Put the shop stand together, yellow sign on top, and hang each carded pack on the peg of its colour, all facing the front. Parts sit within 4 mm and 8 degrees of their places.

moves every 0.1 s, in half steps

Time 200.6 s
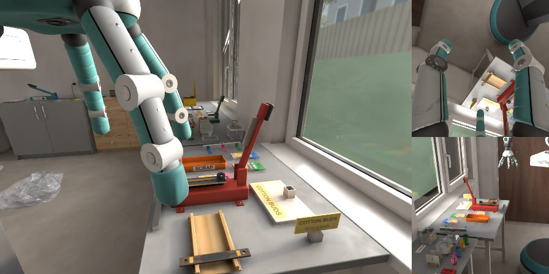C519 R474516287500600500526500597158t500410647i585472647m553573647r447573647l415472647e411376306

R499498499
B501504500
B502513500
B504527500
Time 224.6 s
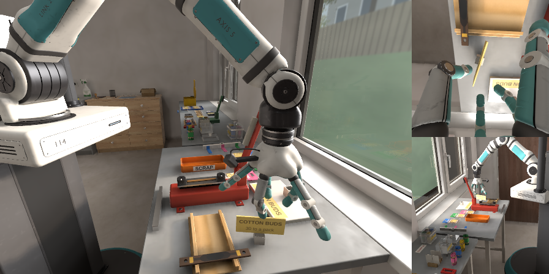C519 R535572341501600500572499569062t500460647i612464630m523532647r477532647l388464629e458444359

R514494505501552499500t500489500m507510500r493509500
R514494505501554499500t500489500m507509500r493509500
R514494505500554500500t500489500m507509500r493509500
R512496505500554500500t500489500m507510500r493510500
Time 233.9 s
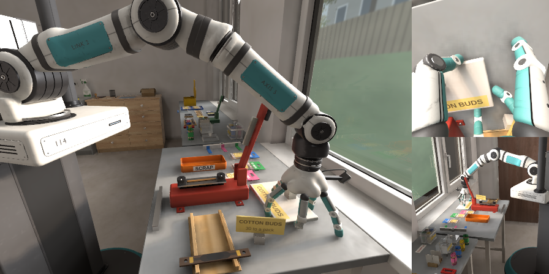C519 R560595357499600502417500444098t500438646i590471645m519527643r449558645l398466638e476476365

R529496466497484497500
R529496466496484499500
R529496466496484499500l506502504
R529496466497482497500
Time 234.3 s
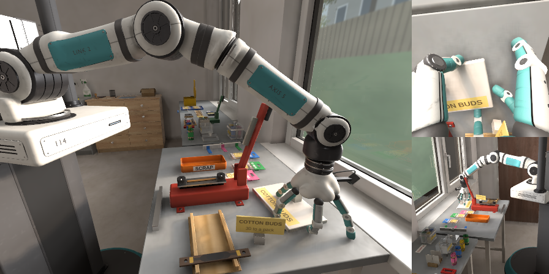C519 R565595353499600502423500436098t500439646i589471645m520527643r449559645l398466638e477482363

R529496466497482497500
R529496466496482499500
R529496466496482499500
R527496468497482497500
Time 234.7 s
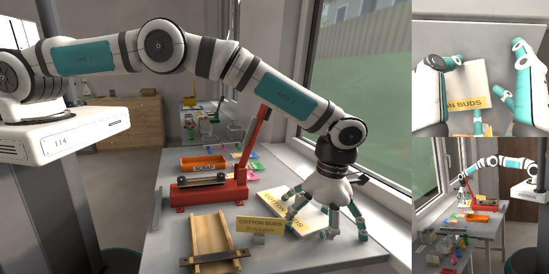C519 R570595349499600502431501427098t500440646i589472645m520527643r448558645l399466638e479489361

R526496469496482496500
R526496469496482496500l506503504
R529496466497480497500
R529496466497480497500
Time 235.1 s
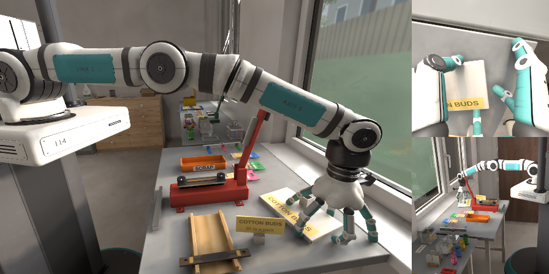C519 R574595345499600502440501420099t500439646i589472645m520527643r446558645l399465638e479499360

R524496471496484496500
R518496475496488496500e491602497
R511494480496490496500e492588500
Re496540499
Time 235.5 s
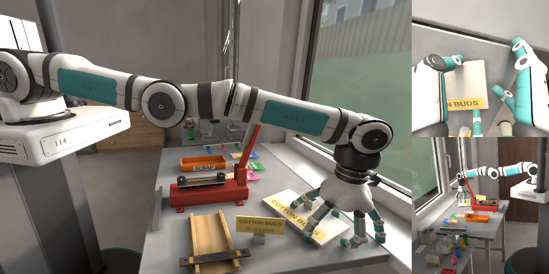C519 R577595343499600502445501417099t500439646i589472645m520527643r446557645l400465639e478517359

hold
hold
R502496489497492497500r532469497l506504504e500484500
R500496489497490497500e506468500
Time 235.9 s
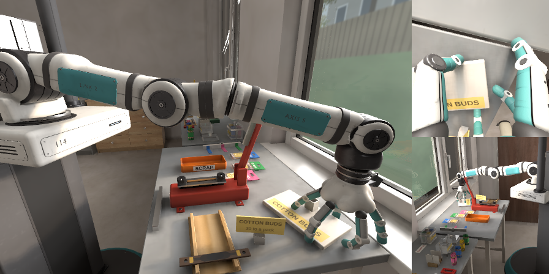C519 R577595343499600502445501417099t500439646i589472645m520527643r448558645l401466639e478516359

R500496489496488496500e507468498
R500496489496484496500e506478500
R500496489497482497500
R498496487497482497500
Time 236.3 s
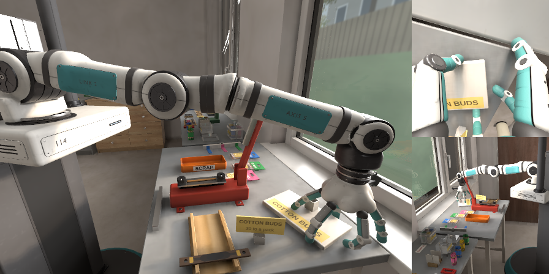C519 R577594343499600502448501415099t500438647i589472645m520527643r446556645l401464639e479513359

R497496489496482499500
R495496487496480499500e499488499
R494496489497478497500e504486498
R494496489497478497500e504494498
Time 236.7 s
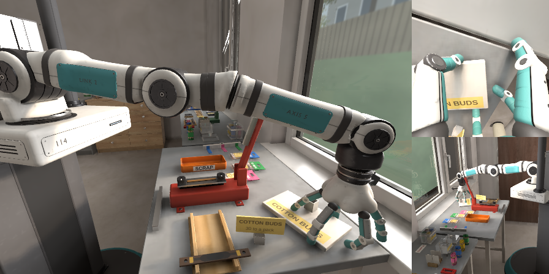C519 R577594342499600501452501412099t500438647i589472645m520527643r446556645l401464639e479511358

R495498490497478497500
R495496490497476497500
R494496489496476499500
R494498489496476499500
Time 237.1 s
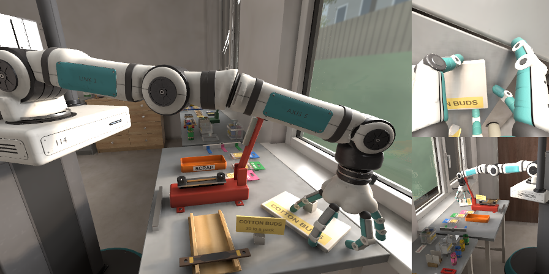C519 R577594342499600501457501410099t500438647i589472645m520527643r446556645l401464639e479510358

R494498489499476499500
R494498489499476499500
R495496490497476497500
R495496490497478497500
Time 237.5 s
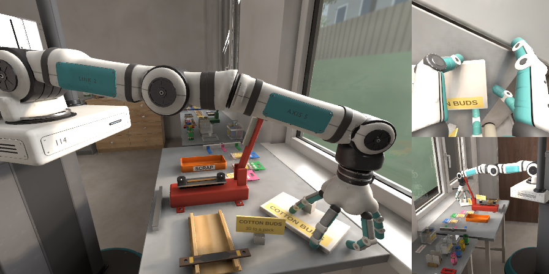C519 R577594342500600501461501408099t500438647i589472645m520527643r445556645l401464639e479510358

Rr535472497
hold
hold
Rt500514499r515484502l503502502
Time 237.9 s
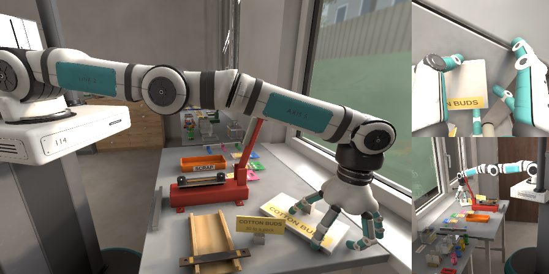C519 R577594341499600501463501407099t500438647i589472645m520527643r447556645l400465639e479510358

Rt500501500r499500500l500499500
Rt500499500m500501500
Rm501501500r500501500
R496498496499490499500t500501500m501502500r500501500
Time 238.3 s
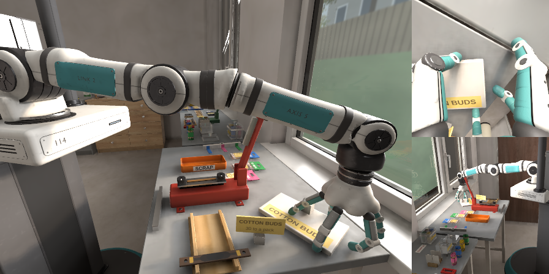C519 R577594340500600500466500406103t500434647i589472645m520528643r445556645l399462637e479509358

Rm501502500r499502500
Rt500498500i502499499m503505501r498505500l501502501
Rt500494500i512496494m509512503r501509501l495502497
Rt500489499i516494491m514518503r502511501l494502496
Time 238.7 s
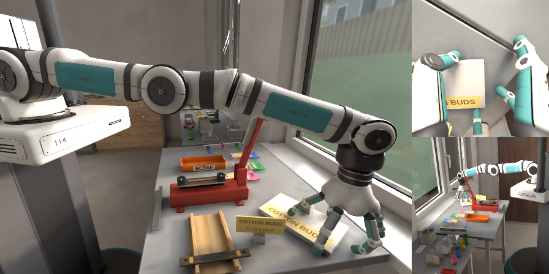C519 R577594340500600500468500405116t500429647i596469642m525536645r444564645l397463636e479510358

Rt500489499i515495490m515520502r502510501l491502494
Rt500495500i510496492m513518501r502505501l492500494
Rt500501501i508497493m513518500r503501501
Rt500504501i507498494r503499501
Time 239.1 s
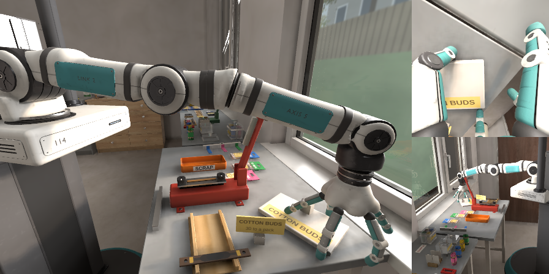C519 R577594340500600500469500405142t500423647i609464632m542558647r447571646l388464630e479510358

Rm504505500r503498500l499499499
Rt500501500
Rr502498500
Rr502498500
Rr502498500
Rr502498500
Rr502498500
Rr502498500
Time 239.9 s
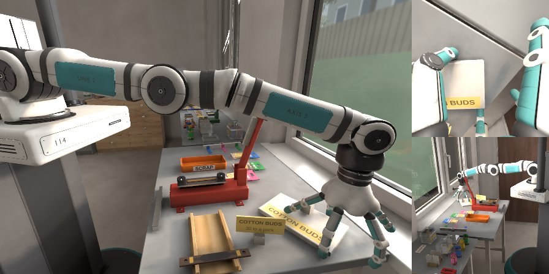C519 R577594340500600500469500405138t500425647i612464629m544561647r453565647l387463629e479510358

R494496500r501498500
R494486500r501498500
R496472499m499499500
R490452496500494500500t500503500m497496500r503496500
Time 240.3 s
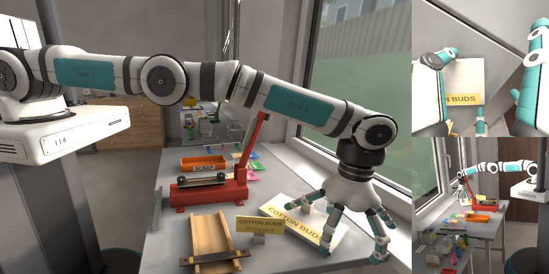C519 R577591340500600500470500405136t500425647i612464629m544560647r454563647l387463629e479505358

R481440494503488500500t500507500m495493500r504494500
R469434490504478498500t500509500m494491500r506492500
R457440484504470498500t500508500m493491500r506491500
R447442483506466497500t500506500m493491500r507491500
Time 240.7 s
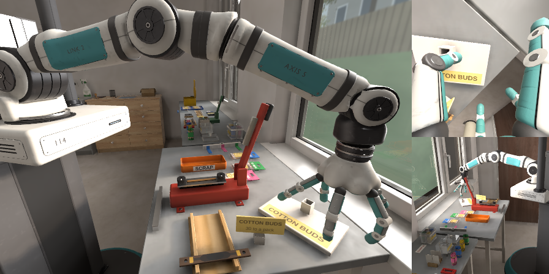C519 R570578338501600503488503401113t500435647i612464629m537550647r461554646l387463629e477482356

R433448487506460497500t500505500m493491500r507491500
R419452490503456497500t500505500m493490500r507491500
R407462498503452497500t500506500m493490500r507490500
R397474505504450498500t500507500m493490500r507490500
